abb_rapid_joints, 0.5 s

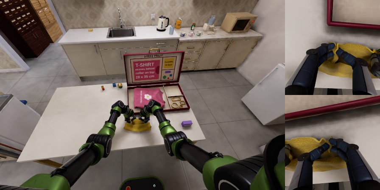R joints -8 26 51 41 -73 89, 605 -79 17, 0 0 -100, -5 -100 0, 0, tips 0 -15 143, 12 -1 145, -12 0 145. L joints -10 31 44 42 -72 87, 617 57 19, 0 0 -100, -1 -100 0, 0, tips 0 16 143, 12 -2 147, -12 -1 145. Torso joints 734. Base. Head -6 49. Camera 111 -7 937, 65 -7 -75, -10 -100 0
T_ROB_R: MoveAbsJ [-7.9,26.2,50.7,41.1,-73.1,89.5], vmax, fine, tool0;
T_ROB_R: g_MoveTo 0.0;
T_ROB_R: Set_thumb [0.0,-15.2,143.5];
T_ROB_R: Set_index [11.5,-0.6,144.7];
T_ROB_R: Set_middle [-11.5,-0.4,144.7];
T_ROB_L: MoveAbsJ [-9.9,30.5,43.7,41.8,-71.8,86.6], vmax, fine, tool0;
T_ROB_L: g_MoveTo 0.2;
T_ROB_L: Set_thumb [0.0,15.7,143.2];
T_ROB_L: Set_index [11.5,-1.8,146.5];
T_ROB_L: Set_middle [-11.5,-1.4,145.3];
Set_torso [733.5];
Set_base [0.0,0.0,0.0];
Set_head [-5.7,48.8];

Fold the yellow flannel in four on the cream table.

T_ROB_R: MoveAbsJ [-7.8,24.2,57.7,40.3,-77.3,92.4], vmax, fine, tool0;
T_ROB_R: Set_thumb [0.0,9.9,130.3];
T_ROB_R: Set_index [11.5,-18.2,134.5];
T_ROB_R: Set_middle [-11.5,-17.4,135.0];
T_ROB_L: MoveAbsJ [-9.8,27.3,52.9,40.7,-76.4,90.7], vmax, fine, tool0;
T_ROB_L: g_MoveTo 0.0;
T_ROB_L: Set_thumb [0.0,-9.0,131.1];
T_ROB_L: Set_index [11.5,21.1,133.0];
T_ROB_L: Set_middle [-11.5,17.7,134.1];
Set_base [0.2,0.0,0.0];
